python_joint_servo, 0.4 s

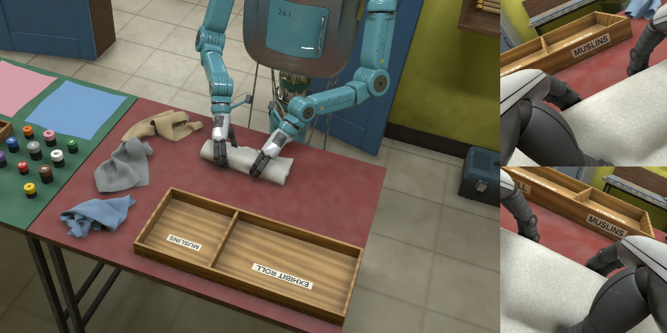R joints 18 13 -28 94 9 -50 41, 522 -89 780, 13 37 -92, 99 -6 11, 74, tips 16 2 125, 21 91 126, 4 91 125. L joints 30 12 -46 85 8 -48 52, 527 5 780, 8 -38 -92, -99 5 -11, 68, tips 16 -5 124, 21 -87 125, 4 -89 125. Torso joints 321. Base. Camera 1761 282 2025, -69 -17 -70, -29 95 6
right.servo_j([0.315, 0.229, -0.497, 1.634, 0.150, -0.873, 0.718])
right.gripper.move(0.074)
right.move_thumb(0.016, 0.002, 0.125)
right.move_index(0.021, 0.091, 0.126)
right.move_middle(0.004, 0.091, 0.125)
left.servo_j([0.517, 0.202, -0.797, 1.481, 0.142, -0.833, 0.906])
left.gripper.move(0.068)
left.move_thumb(0.016, -0.005, 0.124)
left.move_index(0.021, -0.087, 0.125)
left.move_middle(0.004, -0.089, 0.125)
torso.move(0.321)
base.move(0.000, 0.000, 0.000)

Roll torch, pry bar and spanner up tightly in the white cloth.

right.servo_j([0.305, 0.231, -0.497, 1.645, 0.149, -0.876, 0.720])
right.gripper.move(0.084)
right.move_thumb(0.014, -0.004, 0.124)
right.move_index(0.021, 0.095, 0.126)
right.move_middle(0.004, 0.095, 0.125)
left.servo_j([0.507, 0.204, -0.796, 1.494, 0.133, -0.835, 0.910])
left.gripper.move(0.075)
left.move_thumb(0.015, 0.000, 0.124)
left.move_index(0.021, -0.093, 0.125)
left.move_middle(0.004, -0.092, 0.125)
